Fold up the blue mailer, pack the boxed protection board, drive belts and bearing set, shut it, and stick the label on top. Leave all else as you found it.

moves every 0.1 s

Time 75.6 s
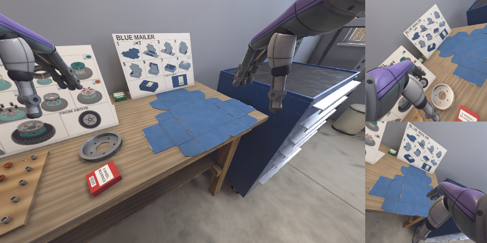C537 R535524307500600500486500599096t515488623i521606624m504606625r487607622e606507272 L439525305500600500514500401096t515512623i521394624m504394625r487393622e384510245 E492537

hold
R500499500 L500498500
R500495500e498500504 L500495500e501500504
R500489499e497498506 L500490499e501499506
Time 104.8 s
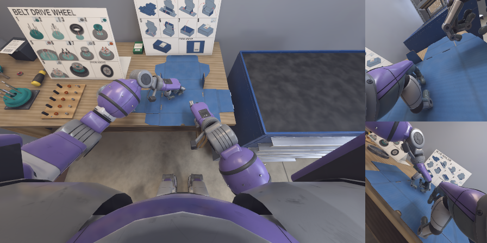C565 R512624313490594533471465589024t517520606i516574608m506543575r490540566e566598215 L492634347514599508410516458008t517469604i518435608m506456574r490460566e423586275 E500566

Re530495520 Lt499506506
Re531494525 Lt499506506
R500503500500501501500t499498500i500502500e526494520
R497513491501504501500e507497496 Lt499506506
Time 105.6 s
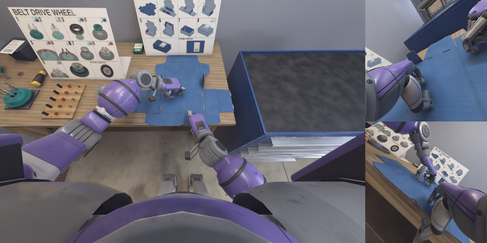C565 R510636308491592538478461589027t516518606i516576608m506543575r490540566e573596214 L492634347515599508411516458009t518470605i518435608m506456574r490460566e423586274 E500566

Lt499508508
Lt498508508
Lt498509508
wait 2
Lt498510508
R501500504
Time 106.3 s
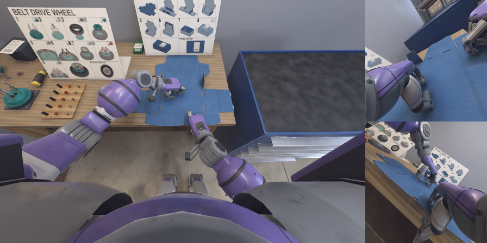C565 R510636308491592538477461589027t516518606i516576608m506543575r490540566e573596214 L492634347515599508411517458009t518470606i518435608m506456574r490460566e423586274 E500566

hold
R500500503
Lt498510508
Lt498511507
R500501504
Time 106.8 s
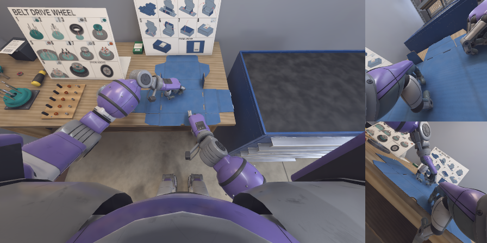C565 R510636308491592538477461589027t516518606i516576608m506543575r490540566e573596214 L492633347515599508411517458010t518470606i518435608m506456574r490460566e423586274 E500566

R500501511
R500500517
R500498513
R500495507 Lt499510506
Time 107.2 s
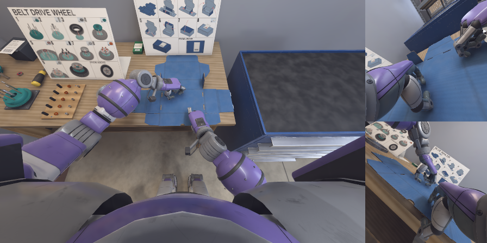C565 R510636312491592538477461589028t516517606i516576608m506543575r490540566e573597218 L492633347515599508411517458011t517471606i518435608m506456574r490460566e423586274 E500566

R500491507500501500500t500501500
R501488508500502500500i500499500 Lt499509505
R501482508500503500500t499505499i500496499m500500499r500500499
R501478510500504500500t498510497i501493498m500500497r500500497
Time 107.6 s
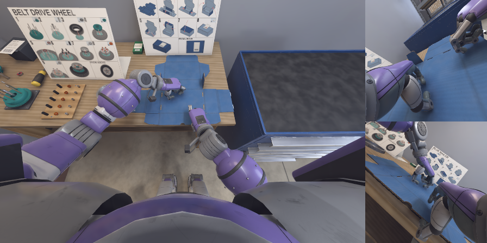C565 R511631313492592538480461590030t518514609i516575608m506543574r490540566e572597219 L492633347515599508411517458011t517472605i518435608m506456574r490460566e423586275 E500566

R501477514501504500500t499517495i502488496 Lt499508505
R501481516500504500500m500500497r500500497e494505513 Lt499507504
R501483520500505500500t500514496i501493497m500500497r500500497e492506518
R501486524499505500500t501511497i501494499m500500497r500500497 Lt499507503
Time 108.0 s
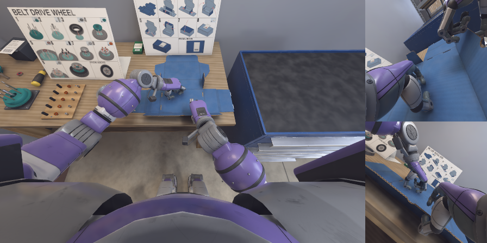C565 R511623317494592539485461591014t517524605i518564604m506543571r490540562e569599224 L492633347514599508411516458011t517472605i518435608m506456574r490460566e423586275 E500566

R500491528498504500500t501509498m500500497r500500497 Lt499506503
R500496530496503499500t499496501i498509504m500500505r500500505
R499503529494502499500t499494501 Lt499505502
R500509525494500499500t499494501 Lt500504502
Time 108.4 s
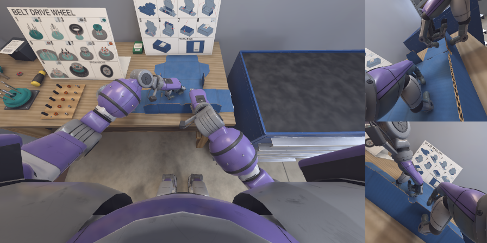C565 R511620328496594535490465593014t517525606i518565606m506543571r490540563e564601235 L492633347514599508410516458012t517472605i518435608m506456574r490460566e423585275 E500566

R500514519494500499500 Lt500504501
R501516515495500499500 Lt500503501
R500516510495500500500
R500514506496500500500t499500501 Lt500502500
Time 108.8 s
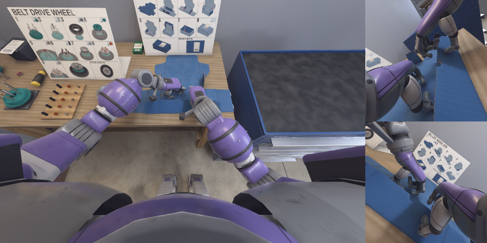C565 R511625334497596528489472595020t517522605i517570607m506543574r490540566e563601241 L492634347513599507410515458012t517473604i518435608m506456574r490460566e423585275 E500566

R500511504t500500502
R501506502500500499500 Lt500503501
R501494493505500500500
R504482484507499501500e513498480
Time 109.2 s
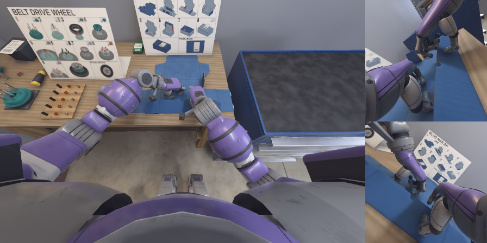C565 R511625333497596528489472595019t517523605i517570607m506543574r490540566e563601239 L492634347513599507410515458012t517473603i518435608m506456574r490460566e423585275 E500566

R514476476503493500500t500499503e533492485 L497518497t500503502
R525477474497487499500t500499502
R530481473493484498500
R531485474492484498500t500498501i500503500
